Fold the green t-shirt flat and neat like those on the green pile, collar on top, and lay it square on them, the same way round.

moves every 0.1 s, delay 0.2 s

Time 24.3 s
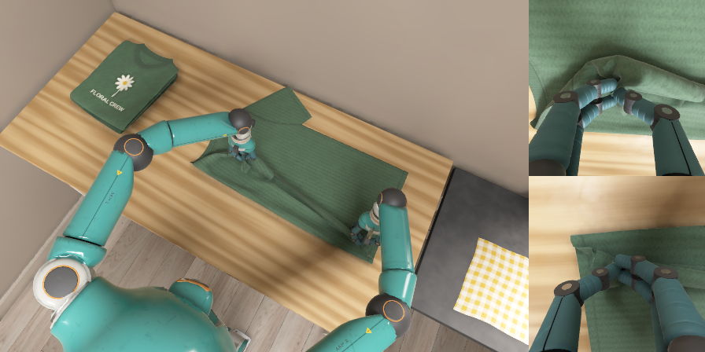C567 R578781313487597478413500549000t500495642i512506645m488507645e568709255 L485779384501600501587500452000t500504641i512493645m488493645e421700349

hold
hold
hold
R498496496501500499500 L496489493
R496491492 L492479485e483478505
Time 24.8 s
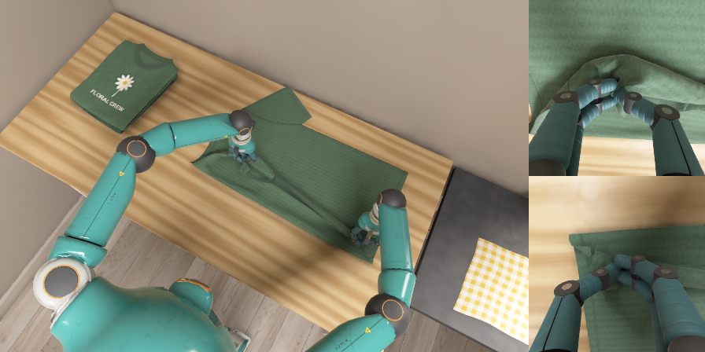C567 R579782313487597478413500549000t500495642i512506645m488507645e568709255 L485781384500600500587500452000t500504641i512493645m488493645e422701349

R495488490502500499500 L490475481
R494489490502500499500 L490476480
R495491491502500499500 L490477481
R496489492502500499500 L491476482
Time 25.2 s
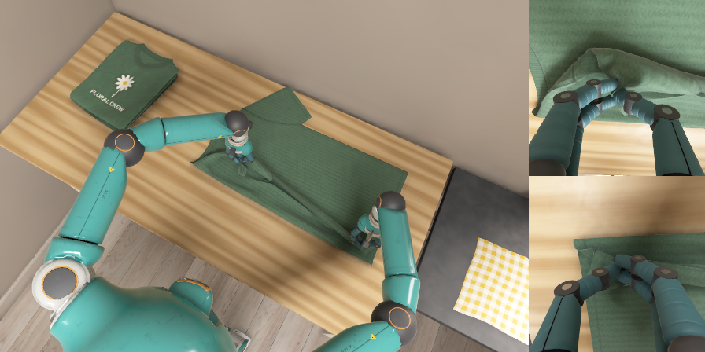C567 R577778310489597480412500548000t500495642i512506645m488507645e572706249 L482772378501600501587500451000t500504641i512493645m488493645e414692351

R495489491502500499500 L491476481
R495489490502500499500 L490476480
R495490490502500499500 L490477480
R494491490502500500500 L490481480
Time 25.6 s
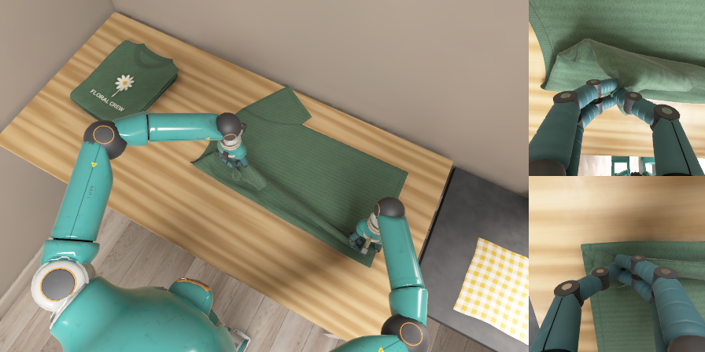C567 R575774306491598483412500548000t500495642i512506645m488507645e575703242 L478762370501600501587500451000t500504641i512493645m488493645e406684351

R494493489502500499500e505490485 L490485479
R494495488503500498500 L489488478
R493496487503500499500 L488491477
R492497486503500499500 L487494477e488491498
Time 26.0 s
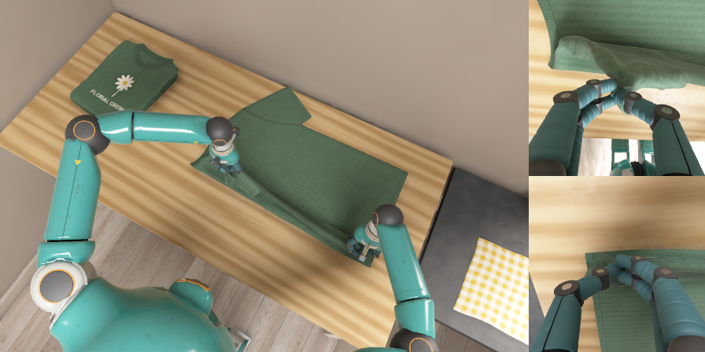C567 R572770302493599486413501548000t500495642i512506645m488507645e577699235 L473754361500600501587500451000t500504641i512493645m488493645e399678351

R493498487504500498500 L488496477e488492498
R493499487504500498500 L489497478e490493498
R493500488503500499500 L490501480e492495498
R494503489503500499500 L490505481
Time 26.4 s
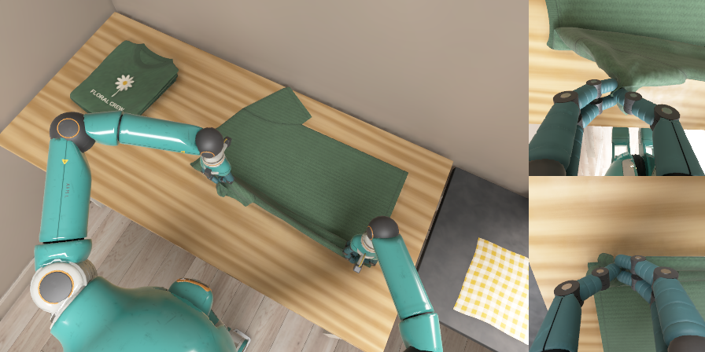C567 R569769296496600492412500548000t500495642i512506645m488507645e579697227 L468752351500600501587500451000t500504641i512493645m488493645e394675350

R495504489503500498500 L490507482
R494506489503500498500 L490510483
R494505490503500499500 L491510483499500500500
R495505490503500499500i500484492 L492509484
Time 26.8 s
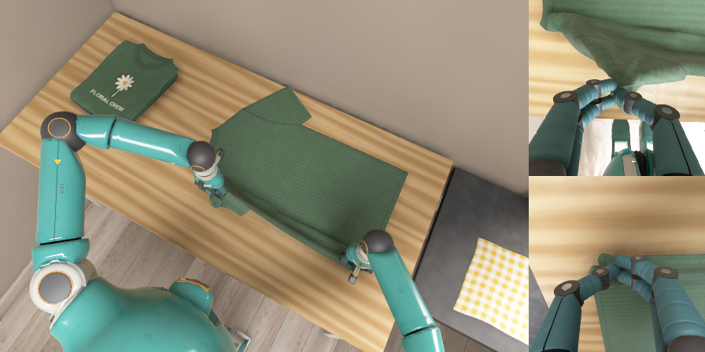C567 R566771291498600496412501548000t500495642i512506645m488507645e580695221 L463754343500600501587500451000t500504641i512493645m488493645e391675349

R497503494502500499500 L495505490
hold
R500500500 L500500500
hold
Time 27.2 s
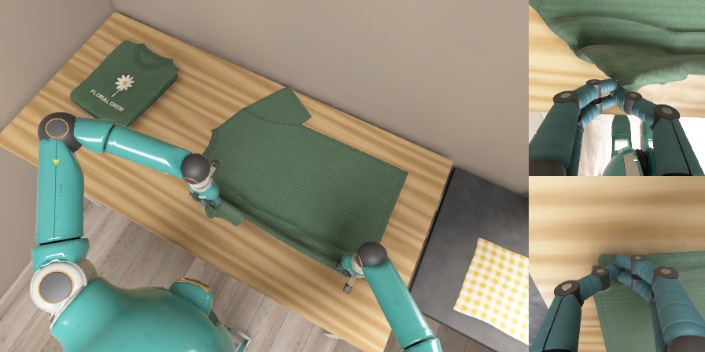C567 R565772288500600500413500548000t500495642i512506645m488507645e580695217 L460757337500600500587500451000t500504641i512493645m488493645e390675350

hold
hold
hold
hold
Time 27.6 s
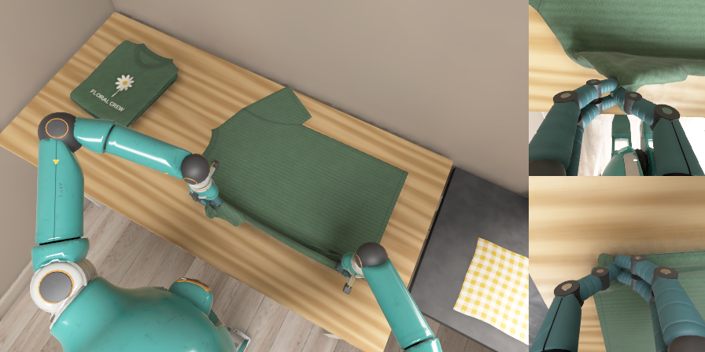C567 R565772288500600500413500548000t500495642i512506645m488507645e580695217 L460757337500600500587500451000t500504641i512493645m488493645e390675350

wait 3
R503498505498500501500 L504498508499500501500
R505497510496500502500 L508496516497500502500
R506496512495500503500 L509495519496500502500
R506496511495500503500 L509495519496500502500
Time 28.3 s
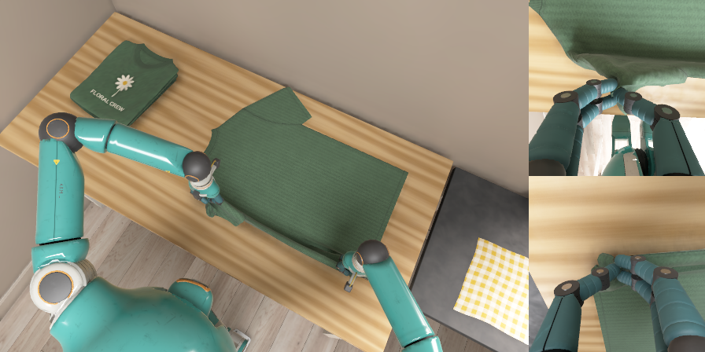C567 R566771290498600497413500548000t500495642i512506645m488507645e580696220 L462756340499600498587500451000t500504641i512493645m488493645e391676350

R506496511495500502500 L509494518496500502500
R506496511495500502500 L510495518496500502500
R506498510495500502500 L509497518496500503500
R506499510495500503500 L508500517497500502500
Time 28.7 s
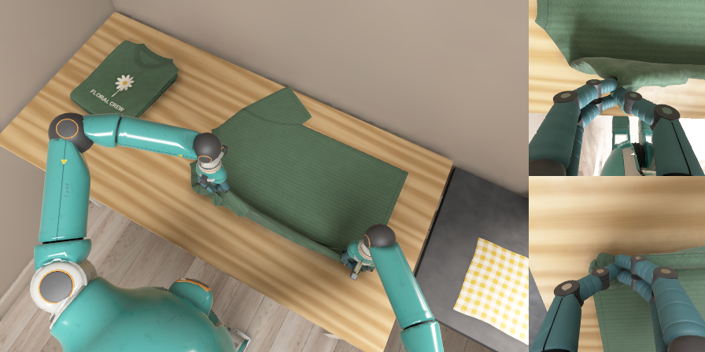C567 R568770294494599489412500548000t500495642i512506645m488507645e579697228 L466753348496600491587499451000t500504641i512493645m488493645e396678351

R505501509496500502500 L508504516498500501500e513504501
R504503508497500501500 L507508515e512504501
R504505506497500501500 L507512514
R504506507497500501500 L507514513501500500500
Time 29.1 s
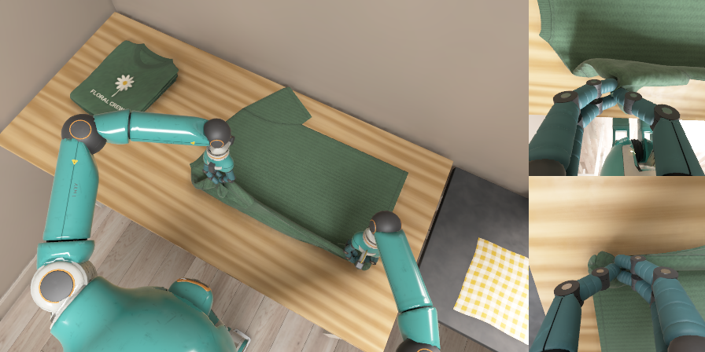C567 R570770298491598483412500548000t500495642i512506645m488507645e578700235 L470755355493599487587500451000t500504641i512493645m488493645e401680351

R504507507497500501500 L507515513
R503507507498500502500e495502512 L506515513
R503507506498500502500 L506515513
R504507506498500501500 L507514513
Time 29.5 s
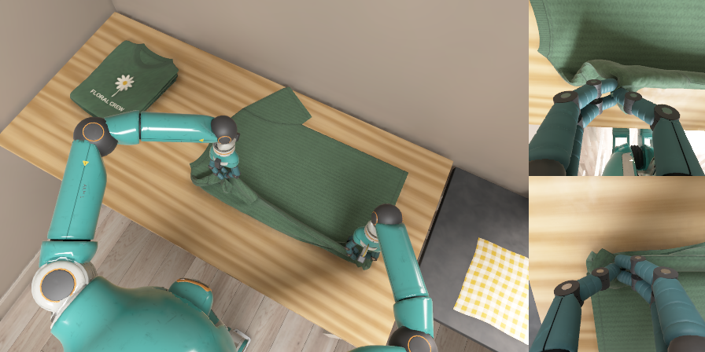C567 R572773301488597479412500548000t500495642i512506645m488507645e576702240 L472761361493599488587500451000t500504641i512493645m488493645e406684351

R504509506497500501500 L507516513
R504507507497500501500 L507514514
R503506507497500501500 L507514513
R503507507497500501500 L506514512
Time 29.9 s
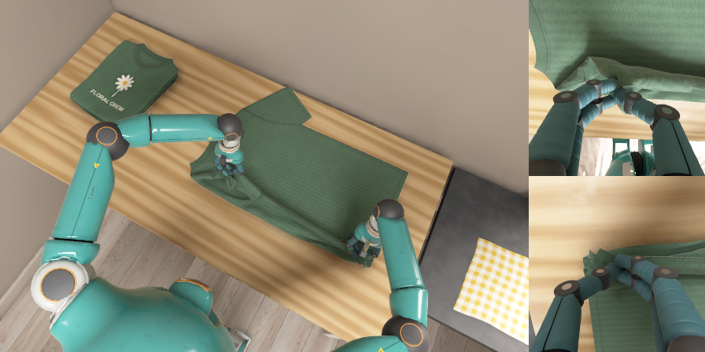C567 R573776304486596475412500548000t500495642i512505645m488507645e573704246 L476768367493599488587500451000t500504641i512493645m488493645e411689351

R504507506498500501500 L506514513
R504507506498500501500 L507515513
R504507506497500501500 L507515513
R504507507497500501500 L507514513
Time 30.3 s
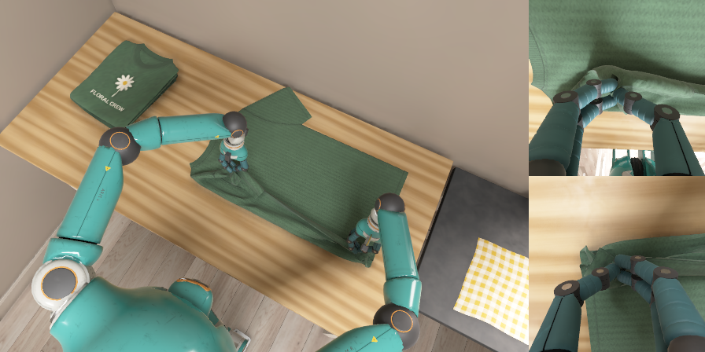C567 R575779307484595472412500548000t500495642i512505645m488507645e570707252 L479774372493599488587500452000t500504641i512493645m488493645e417695350

R504507507497500501500 L507514513
R503506506498500501500 L506513512
R502504503499500501500 L503509507
L501503503
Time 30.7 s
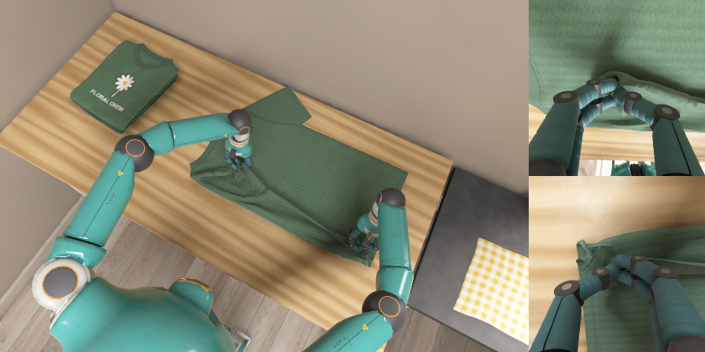C567 R576782309483593468412500548000t500495642i512505645m488507645e566710258 L481780377493599487587500452000t500504641i512493645m488493645e423701348

R500500500
L500500500
hold
hold
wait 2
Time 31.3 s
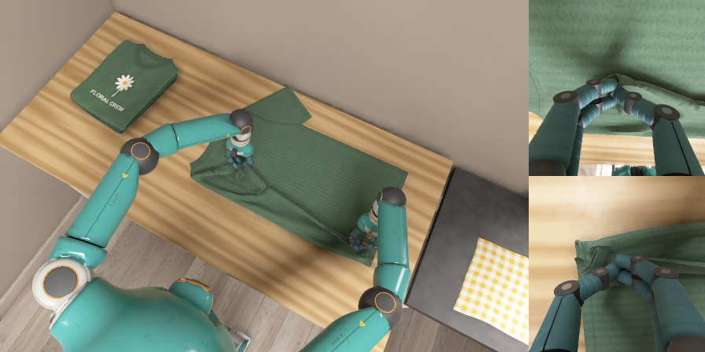C567 R577782310482593468412500548000t500495642i512505645m488507645e565710259 L482781378493599488587500452000t500504641i512493645m488493645e424702348

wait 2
R499500499 B501500500
L499500499 B502499500
R498500498 L497500498 B503499500
R497501497 L496500497 B504498500
R496500496 L496500496 B505498500
R495500496 L495500496 B506498500
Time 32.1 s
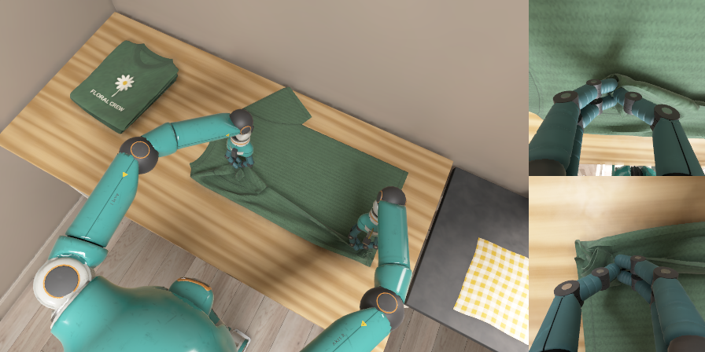C567 R577782309482593468412500548000t500495642i512505645m488507645e567710258 L482781378493599488588500452000t500504641i512493645m488493645e423701350

R494501495 L494500495 B507497500
R493500494 L493501494 B509496500
R493500493 L493500493 B510496500
R492501493 L492500493 B510496501
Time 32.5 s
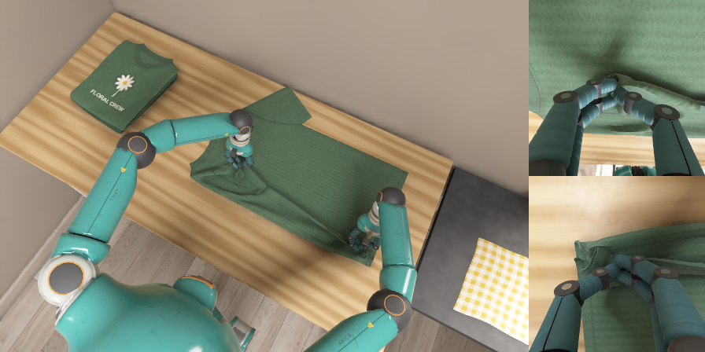C567 R576782309482593468412500548000t500495642i512505645m488507645e572710257 L482781378493599488587500451000t500504641i512493645m488493645e422700353

R491501492 L491500493 B511496501
R490500491 L490500492 B512496500
R490500491 L490500491 B512495500
R489500491 L490501490 B513495500
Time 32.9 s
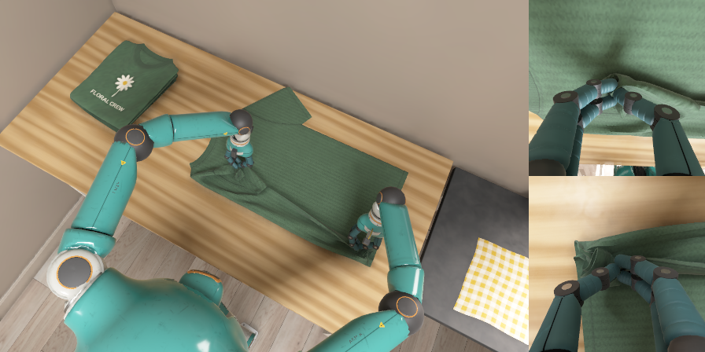C567 R576782309483593468412500548000t500495642i512505645m488507645e578709256 L481781378494599488588500452000t500504641i512493645m488493645e420698358

R489500490 L489500490 B514495500
R488500490e505495491 L488500490 B514494500
R488500490 L487501490 B515494501
R488500489 L488500489 B515494501
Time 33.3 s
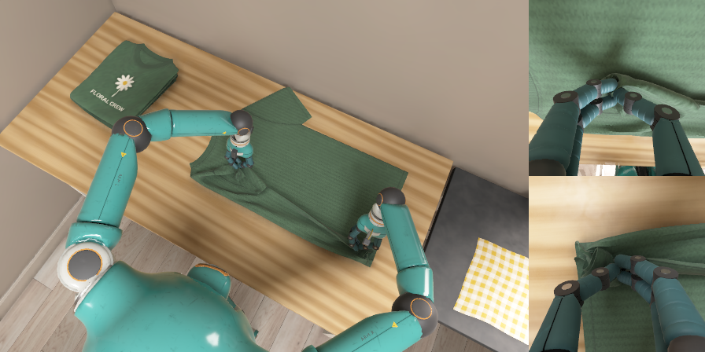C567 R576782309483593468412500548000t500495642i512505645m488507645e585708256 L482781378494599488588500452000t500504641i512493645m488493645e419696362

R487500489 L488500489 B515494500
R486500489 L487500489 B516494500
R487500488 L486500489e487493500 B516494500
R487501489 L487500489e488493500 B516494501
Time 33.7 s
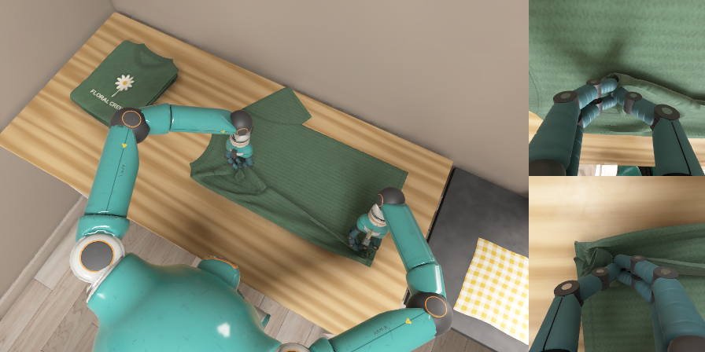C567 R576782309483593468412500548000t500495642i512505645m488507645e593707257 L481781378494599488588500452000t500504641i512493645m488493645e418694367

R487501489 L487500489e488495500 B516494501
R487500489 L486501489 B516494500
R487499489 L487500489499500500500 B516494500
R488500489 L488500489 B515494500
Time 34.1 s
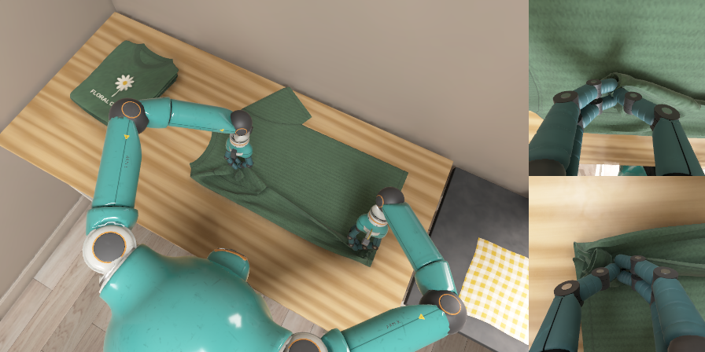C567 R576782309483593467412500548000t500495642i512505645m488507645e600706258 L481781378493599488588500452000t500504641i512493645m488493645e418691372

R488501489 L488500489 B515494501
R488500489 L488500489 B515494500
R488500490 L488500490 B514494500
R489500491500501501500 L489500490 B513495500
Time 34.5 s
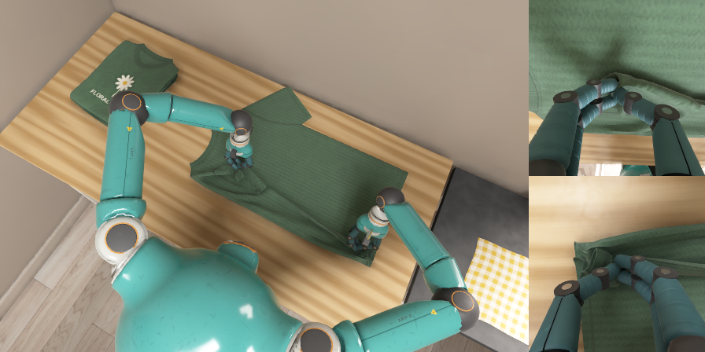C567 R576782309483593467412500548000t500495642i512505645m488507645e606706260 L481781378494599488588500452000t500504641i512493645m488493645e418690376

R489500491 L489500491 B513495501
R490500491 L490500492 B512495501
R491500492e501496498 L490501492 B511496500
R492500492 L491500492 B511496500
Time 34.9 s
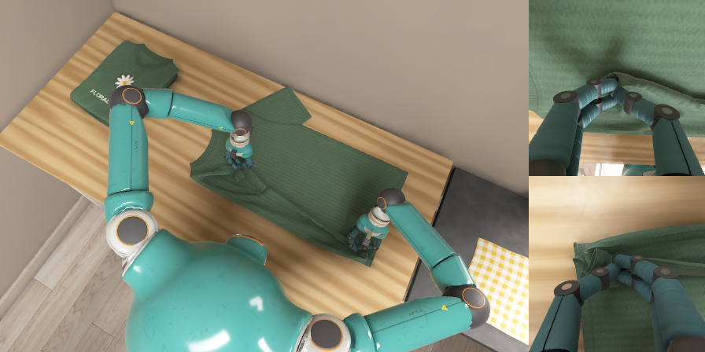C567 R576782309482593468412500548000t500495642i512505645m488507645e612706261 L481781377494599488588500452000t500504641i512493645m488493645e418689379

R491500493 L492500493 B510496500
R492500494 L493500494 B509496500
R494500495 L494500494 B508497500
R495500495 L494500495 B507498500
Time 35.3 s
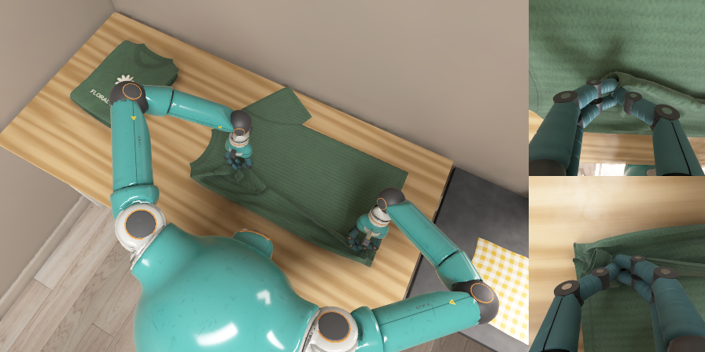C567 R576782309482593467412500548000t500495642i512505645m488507645e616705263 L481781377494599488588500452000t500504641i512493645m488493645e418689382

R495500496 L495500496 B506498500
R496500496 L496500497 B505498500
R497500497 L498500497 B503498500
L498500498 B502499500
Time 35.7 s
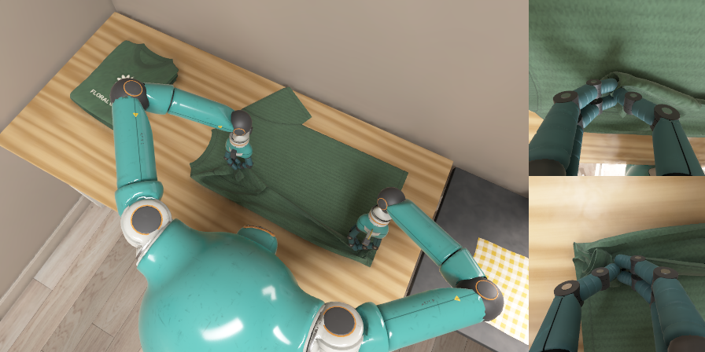C567 R576782309482593467412500548000t500495642i512505645m488507645e618705264 L481781378493599488588500452000t500504641i512493645m488493645e418688383

R499500499
L499500500
hold
hold
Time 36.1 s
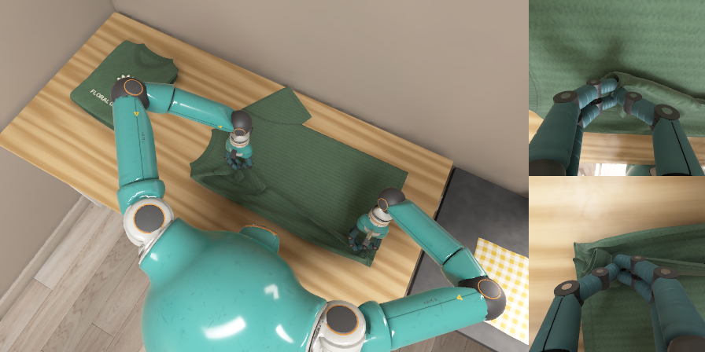C567 R576782309482593467412500548000t500495642i512505645m488507645e618705264 L481781377493599488588500452000t500504641i512493645m488493645e418688383

hold
R501500501499500501500 L501500502498500501500
R502500503497500502500 L502500503497500502500
R503500504496500502500 L502500504496500502500
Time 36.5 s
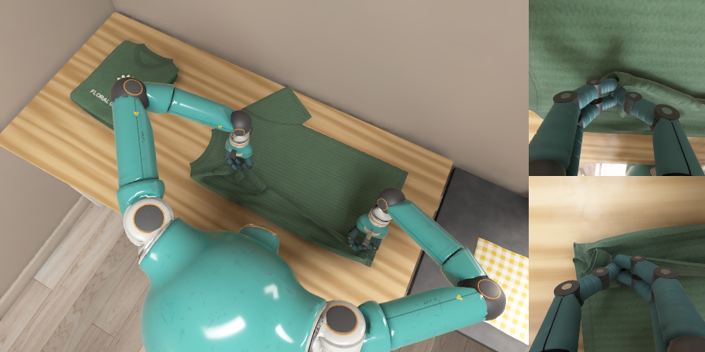C567 R576782309481592467412500548000t500495642i512505645m488507645e618705265 L481781378493599487588500452000t500504641i512493645m488493645e418688383

R504499504496500502500 L502499505495500503500
R505500504495500502500 L503499505494500503500
R505500505494500503500 L503500506494500503500
R506500505494500503500 L503500507493500504500
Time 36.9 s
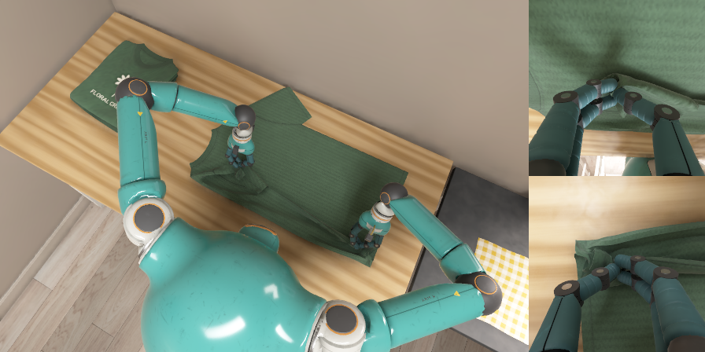C567 R578782311478589461413500549000t500495642i512505645m488507645e617706268 L482781379489597479588500452000t500504641i512493645m488493645e422690384

R506499506494500503500 L503499507493500504500
R506500506493500503500 L504500506493500504500
R506500506493500503500 L504500507493500504500
R506500505493500503500 L503500507492501505500
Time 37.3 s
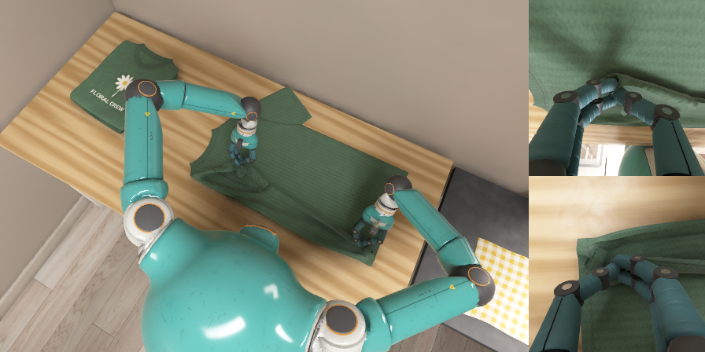C567 R580782313474584453413500549000t500495642i512505645m488507645e616709273 L483780382484594469588500452000t500504641i512493645m488494645e427693385

R506499505493500503500 L503499507492501505500
R506500505494500504500 L504500507493500504500
R506500506494500504500 L504500507493500504500
R505500505494500503500 L503500506493500504500
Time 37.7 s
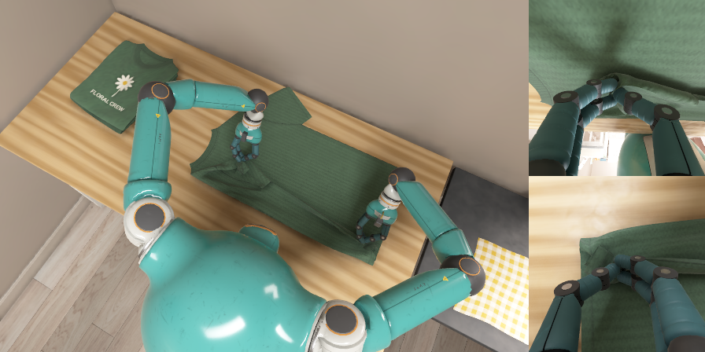C567 R582781315469577445413500549000t500495642i512505645m488507645e613711278 L485780385477588459588500452000t500504641i512493645m488494645e434696386

R504500505494500502500 L503500506494500503500
R504500504495500502500 L503499506495500503500
R504500503495500502500 L502499505495500503500
R504500503496500502500e494500510 L502500504495500502500
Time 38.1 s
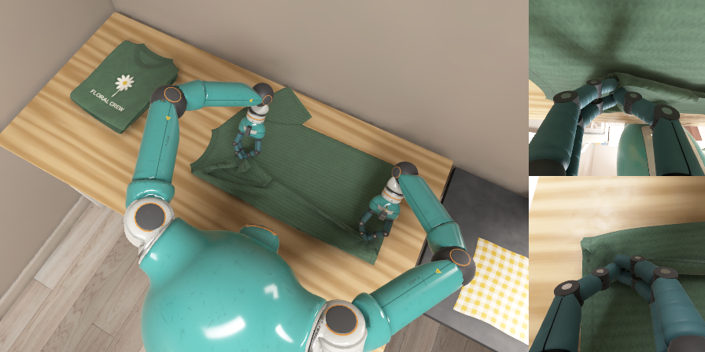C567 R584781317466571438413500549000t500495642i512505645m488507645e611714283 L486780387473583451588500452000t500504641i512493645m488494644e441700386

R503500503497500502500e495498510 L502500503496500502500
R502499502e497498506
Re499500502
hold
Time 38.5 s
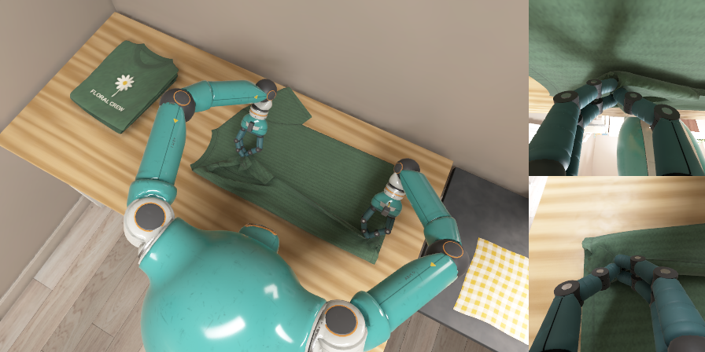C567 R585781318464567435413500549000t500495642i512505645m488507645e609714287 L487780388470579446587500452000t500504641i512493645m488494644e445703385

hold
hold
hold
hold
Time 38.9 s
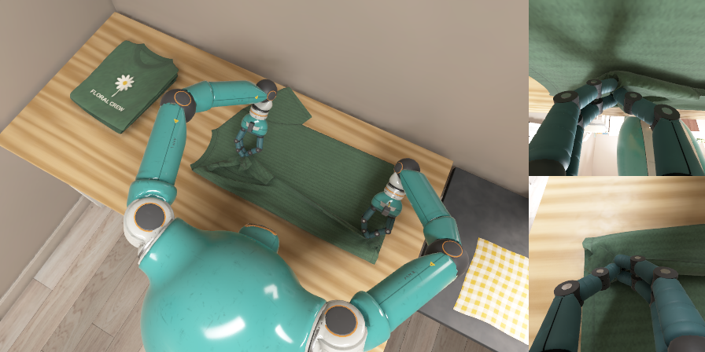C567 R585781318464567435413500549000t500495642i512505645m488507645e608714287 L487780388470579446587500452000t500504641i512493645m488494644e445703385

hold
R497496495501500499500 L495492492
R494492489502500498500 L491484482501500500500
R493490487503500498500 L489479478
R492490487503500499500 L489479478501500499500e477479500
R492490488503500499500 L489480478e478479499
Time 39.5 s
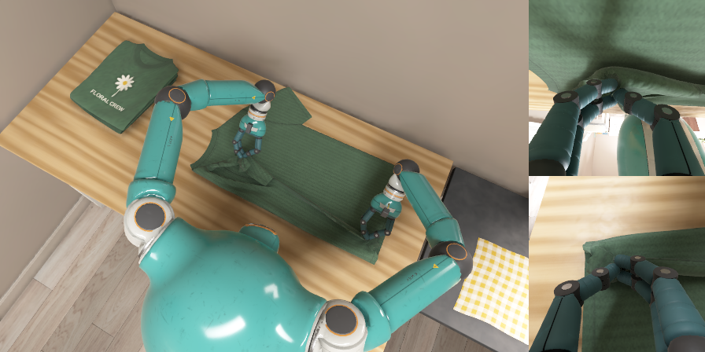C567 R584779315465569437413501549000t500495642i512505645m488507645e611711282 L484775383470580447587500451000t500504641i512493645m488494644e438697386

R493490488504500498500 L489480478501500499500
R493490487503500498500 L489480478
R492490487503500499500 L489480479
R492492487503500499500 L489481478501500500500
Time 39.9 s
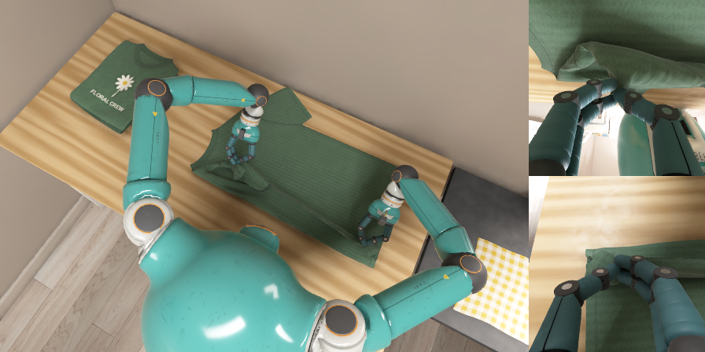C567 R581774310467573440413501549000t500495642i512505645m488507645e615707275 L479766374471581449587500451000t500504641i512493645m488494644e428689385

R492493487503500498500 L488483477501500499500
R491494485505500498500 L488486476502500499500
R490495484506500497500e506487480 L487489475502500499500
R489497482506500497500e505487481 L486492473503500498500
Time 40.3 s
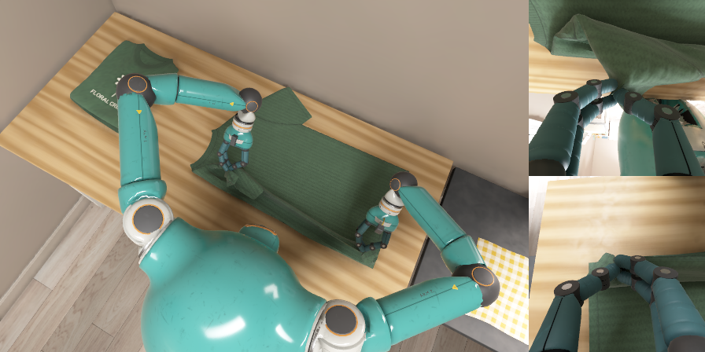C567 R577771304470577444412501548000t500495642i512505645m488507645e618703268 L474759364472582450587500451000t500504641i512493645m488494644e419684383

R489498482507500497500 L486494473503500498500
R489499482507500497500 L487495473503500498500
R490500483507500496500 L488497474503500498500
R490502483506500496500 L488500476503500498500e487492493
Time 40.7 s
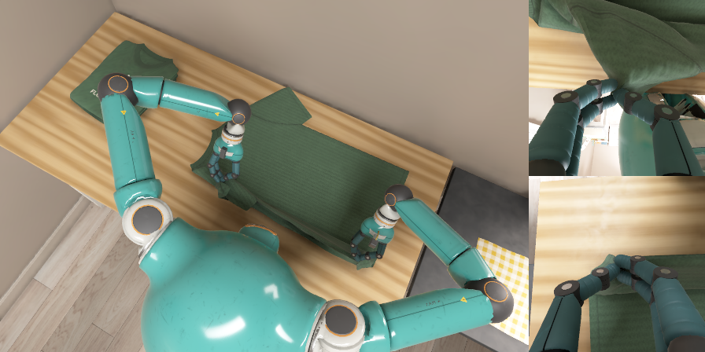C567 R572770297474584452412500548000t500495642i512505645m488507645e619698260 L468755353474585455587500451000t500504641i512493645m488494645e411680380

R490503484506500497500 L488503478503500499500
R491505485507500497500 L489505479503500499500
R492507485506500497500 L490507481502500498500
R493505488505500497500 L492506485502500498500
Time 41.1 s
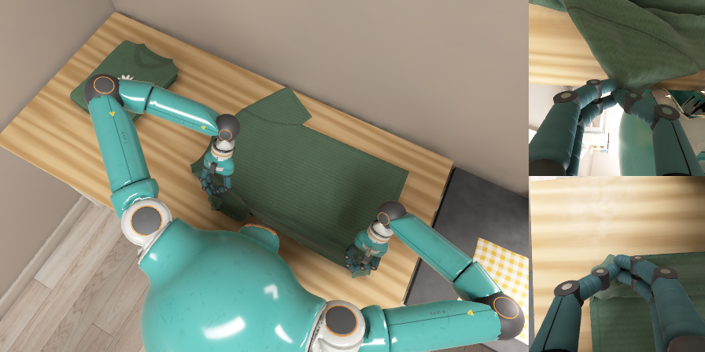C567 R568771290479590461412500548000t500495642i512505645m488507645e620696253 L463756343477588459587501451000t500504641i512493645m488494645e406678377

R495504491504500498500 L494505487502500499500e499494498
R495503492504500499500 L495505488e507478498
R497503493503500499500 L496503492501500499500e511470495
R498502496502500499500 Le506481496
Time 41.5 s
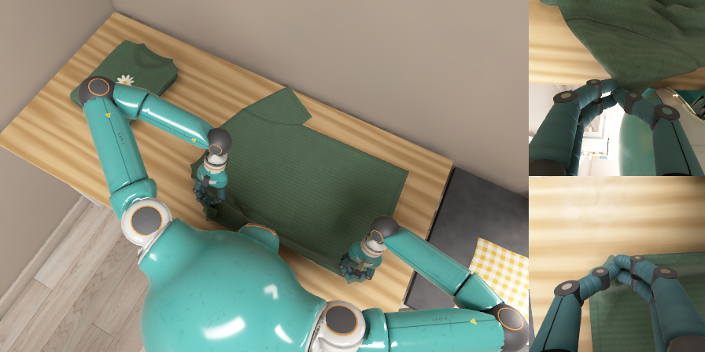C567 R565773285482593468412500548000t500495642i512505645m488507645e620695248 L459758336479590462587500451000t500504641i512493645m488494645e406674376

L499499500
hold
hold
hold
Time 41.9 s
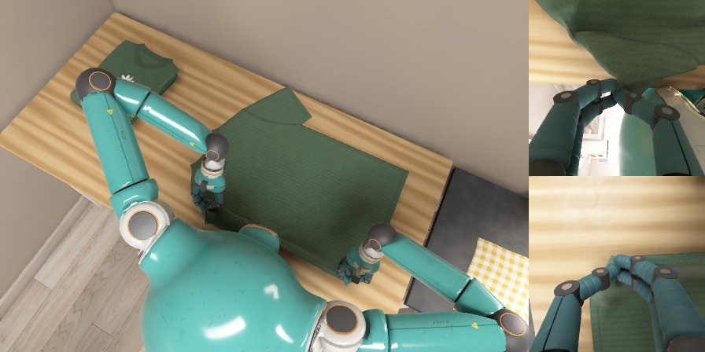C567 R564774284483594470412500548000t500495642i512505645m488507645e620695247 L458759335479590463587500451000t500504641i512493645m488494645e408670375

hold
hold
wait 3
R504498506497500502500 L504499507498500501500
R508496512493500503500 L508498515496500502500
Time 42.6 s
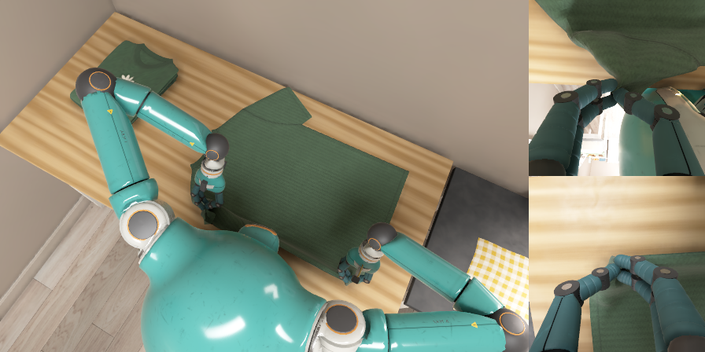C567 R565774284483594470412500548000t500495642i512505645m488507645e620695247 L458759335479590463587500451000t500504641i512493645m488494645e408670375

R509495515492500504500 L510498519495500503500
R508496515492500504500 L510499520495500503500
R508495515492500504500 L510499519495500503500
R509495515493500504500 L509499519495500503500
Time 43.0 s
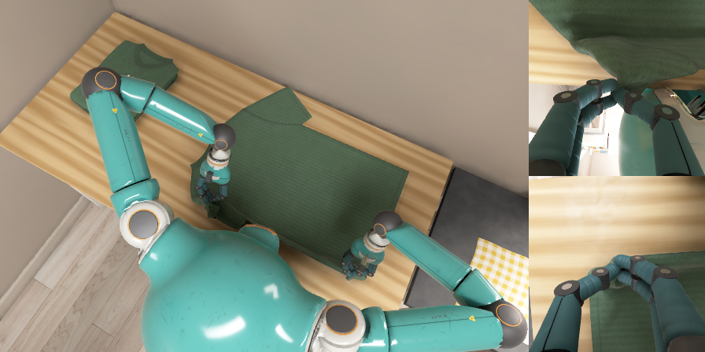C567 R568772289478589460413500548000t500495642i512505645m488507645e620697253 L462758342476587457587500451000t500504641i512493645m488494645e411671377

R509497514493500504500 L509500519495500503500
R508499512492500503500 L508502518496500502500
R506501510494500503500t500519489 L508506515497500502500
R505503509496500502500 L507508514i500516492e513503504
